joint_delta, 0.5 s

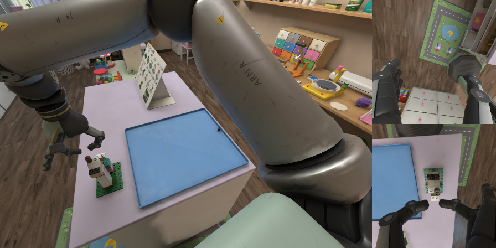R joints 126 -4 -114 82 -68 39 93, 519 72 217, 1 0 -100, 13 99 0, 17, tips 0 -18 129, 23 94 136, 0 17 130, -23 94 137. L joints -7 139 -12 100 -58 44 -159, 421 558 250, 0 0 -100, 0 -100 0, 126, tips 0 76 145, 23 -74 147, 0 -74 147, -23 -74 147. Torso joints 643. Base. Head -32 43. Camera 125 -39 594, 62 -38 -69, -52 -85 0

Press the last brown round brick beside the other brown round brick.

R560688440672528479311501t500500500i500508494m500500500r500509493 L499499499499501500499500 B500500500
